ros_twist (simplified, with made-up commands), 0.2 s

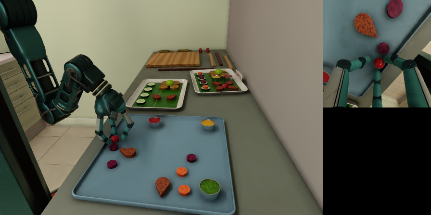R 305 -219 28, 0 0 -100, -88 47 0, 39, tips 0 -28 152, 24 14 152, -24 14 152. Base. Camera 287 -838 427, 25 85 -46, 95 -32 -6

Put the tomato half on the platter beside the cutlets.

twist: {linear: {x: 0.000, y: 0.000, z: -0.030}, angular: {x: 0.00, y: 0.00, z: 0.00}}
gripper: {position: 0.035}
thumb: {thumb_x: 0.000, thumb_y: 0.015, thumb_z: 0.000}
index: {index_x: -0.010, index_y: -0.006, index_z: -0.003}
middle: {middle_x: 0.010, middle_y: -0.006, middle_z: -0.003}
cmd_vel: {linear: {x: 0.000, y: 0.000}, angular: {z: 0.00}}
